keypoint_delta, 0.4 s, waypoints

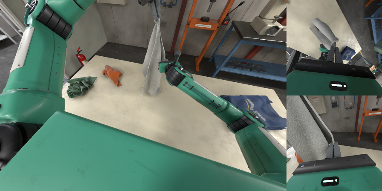R 135 372 544, -11 22 97, 99 0 12, 3. L 64 148 541, 37 92 14, 86 -39 32, 4. Base. Head 17 54. Camera 1490, 0 82 58, 100 0 0

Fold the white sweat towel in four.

R500500500505500500496500499 L500500500504498501496501498 B500500500
